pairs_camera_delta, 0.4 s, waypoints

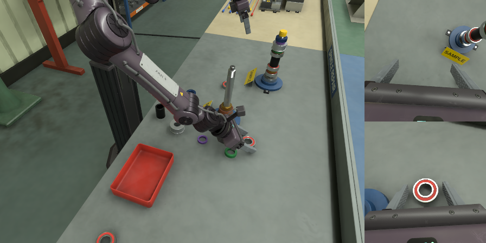R 228 68 831, 76 36 54, 16 70 -70, 71. L 280 -429 1063, 36 65 67, 2 71 -70, 110. Base. Camera 1477, -1 -70 -71

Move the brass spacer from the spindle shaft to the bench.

R: position x=-73 y=-54 z=-16 rotation rx=-0.3 ry=-3.7 rz=-4.1 grip=-14 | L: position x=+0 y=+0 z=-1 rotation rx=+0.0 ry=-0.1 rz=+0.1 | base forward=+0 left=+0 turn_left=+0.0
